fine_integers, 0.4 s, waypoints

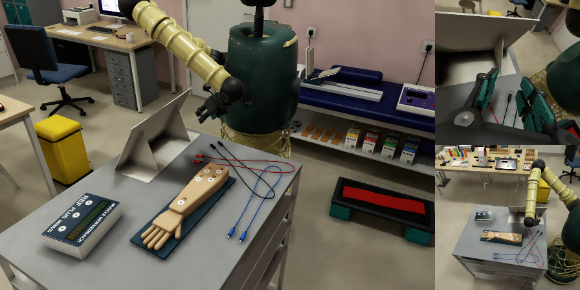R 464 -119 188, -46 -55 -70, -77 64 0, 47. Base. Camera 1581 256 800, -81 -24 -54, -28 96 -1
46439,-11909,18794,10150,-21589,4271,4656,0,0,0

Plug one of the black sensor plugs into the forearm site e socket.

44817,-7588,5720,8155,-17912,5583,4656,-4,0,-3
